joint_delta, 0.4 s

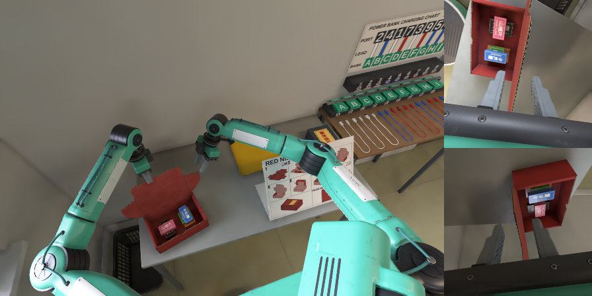R joints 79 4 -75 59 97 -78 -51, 682 119 1036, -14 48 -87, -98 -22 3, 40. L joints 86 47 -72 88 88 -106 -38, 643 319 1126, -4 0 -100, 98 22 -4, 36. Torso joints 698. Base. Camera 89 167 1872, 61 -15 -78, -31 -95 -5

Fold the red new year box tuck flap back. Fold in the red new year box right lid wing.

R497495498495497504499500 L495503498504494506499500 B500500500
